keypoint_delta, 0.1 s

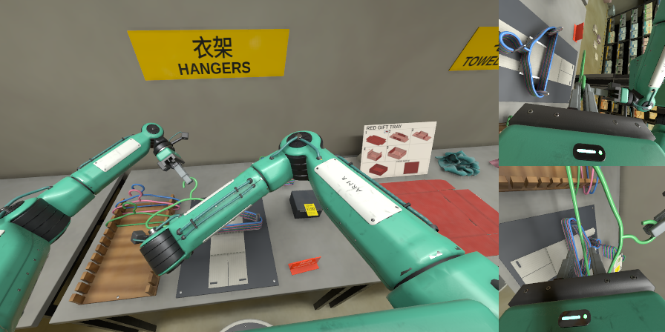R -185 536 288, -6 76 64, -8 -65 76, 30. L -215 469 431, 64 52 -56, 7 -77 -64, 6. Base. Camera 744, 0 68 73, 100 0 0

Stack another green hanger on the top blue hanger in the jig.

R497506507500500500500500500 L501500501499504504500496497 B500500500
